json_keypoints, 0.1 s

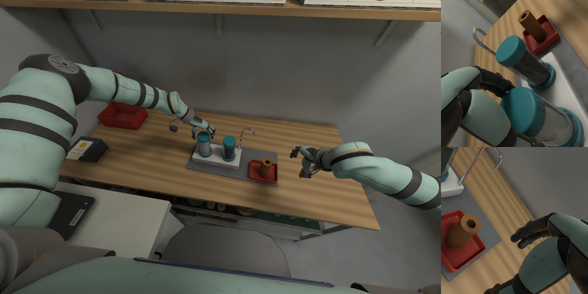R 384 -233 214, 0 -1 -100, 99 14 0, 67, tips 12 -1 104, 18 78 106, 4 79 105. L 524 135 165, 0 1 -100, -19 98 1, 69, tips 13 1 105, 18 -81 105, 3 -80 106. Base. Head 6 50. Camera 89 9 666, 61 7 -79, 10 -99 0
{"right": {"points": [384.4, -231.9, 334.1, 341.4, -238.5, 214.2, 427.2, -226.7, 214.0], "thumb": [12.5, -0.6, 104.5], "index": [18.2, 78.4, 105.9], "middle": [3.6, 78.8, 105.5]}, "left": {"points": [523.9, 134.2, 284.7, 515.5, 179.0, 165.1, 532.5, 91.7, 164.3], "thumb": [13.1, 1.2, 104.6], "index": [18.3, -80.6, 105.3], "middle": [3.0, -80.1, 105.6]}, "base": [0.0, 0.0, 0.000], "head": [0.104, 0.873]}

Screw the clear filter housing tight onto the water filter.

{"right": {"points": [384.8, -232.7, 333.8, 341.9, -239.2, 213.9, 427.4, -227.4, 213.8], "index": [18.2, 78.5, 105.9], "middle": [3.6, 78.1, 105.4]}, "left": {"points": [523.3, 133.8, 285.2, 496.2, 169.5, 165.3, 549.9, 98.3, 165.1], "thumb": [13.1, 1.6, 104.6], "index": [18.2, -79.4, 105.4], "middle": [3.0, -81.1, 105.6]}}
